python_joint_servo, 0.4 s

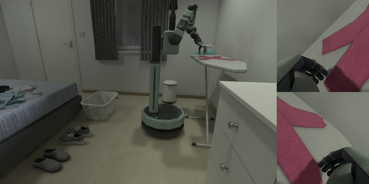R joints 154 -9 61 130 60 -18 68, 369 -48 941, 0 1 -100, 83 -56 0, 36, tips 13 15 104, 18 64 105, 3 64 105, -10 64 102. L joints 145 45 48 135 65 11 2, 443 226 943, 0 -1 -100, -99 -17 0, 36, tips 13 -15 104, 18 -64 105, 3 -64 105, -10 -64 102. Torso joints 652. Base. Camera -97 -1746 1066, -11 94 -32, 99 11 0
right.servo_j([2.686, -0.150, 1.068, 2.269, 1.046, -0.312, 1.186])
right.gripper.move(0.036)
right.move_thumb(0.013, 0.015, 0.104)
right.move_index(0.018, 0.064, 0.105)
right.move_middle(0.003, 0.064, 0.105)
right.move_ring(-0.010, 0.064, 0.102)
left.servo_j([2.528, 0.785, 0.833, 2.352, 1.140, 0.195, 0.029])
left.gripper.move(0.036)
left.move_thumb(0.013, -0.015, 0.104)
left.move_index(0.018, -0.064, 0.105)
left.move_middle(0.003, -0.064, 0.105)
left.move_ring(-0.010, -0.064, 0.102)
torso.move(0.652)
base.move(0.000, 0.000, 0.000)

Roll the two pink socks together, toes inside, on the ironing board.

right.servo_j([2.632, -0.189, 1.030, 2.261, 1.035, -0.257, 1.217])
right.gripper.move(0.037)
right.move_index(0.018, 0.063, 0.105)
left.servo_j([2.470, 0.779, 0.808, 2.344, 1.109, 0.263, 0.022])
left.gripper.move(0.037)
left.move_index(0.018, -0.063, 0.105)
